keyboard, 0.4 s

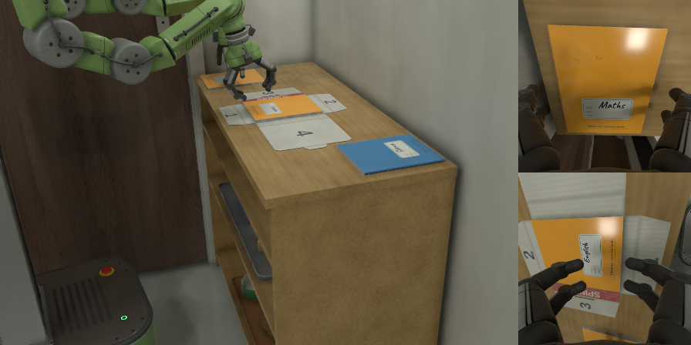R -35 487 1496, 23 97 6, -94 24 -24, 55, tips 18 -35 135, 18 36 135, -18 36 136, -18 -36 136. L -119 515 1819, 0 100 0, 26 0 -97, 126, tips 18 94 133, 18 -94 134, -18 -94 134, -18 93 134. Base. Camera 545, -2 44 90, 100 5 0

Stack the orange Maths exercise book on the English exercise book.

R> x1 L> d1 f15 s1
